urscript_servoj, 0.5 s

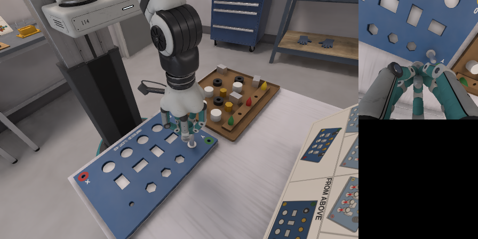R joints 9 49 89 1 41 -70, 646 -93 146, 0 1 -100, 50 87 1, 10, tips 0 -14 146, 13 -4 147, 7 10 147, -8 10 146, -13 -4 146. Torso joints 807. Camera 874 -326 513, -51 48 -71, 74 67 -8
servoj([0.1619, 0.8599, 1.5547, 0.0104, 0.7224, -1.2153])
rq_move(238)
set_thumb([0.000, -0.014, 0.146])
set_index([0.013, -0.004, 0.147])
set_middle([0.007, 0.010, 0.147])
set_ring([-0.008, 0.010, 0.146])
set_little([-0.013, -0.004, 0.146])
set_torso([0.807])

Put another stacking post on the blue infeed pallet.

servoj([0.3604, 0.9137, 1.4582, 0.0044, 0.7654, -1.4083])
rq_move(255)
set_thumb([0.000, -0.004, 0.140])
set_index([-0.002, 0.001, 0.138])
set_middle([-0.002, -0.004, 0.138])
set_ring([0.001, -0.002, 0.137])
set_little([0.002, 0.001, 0.138])
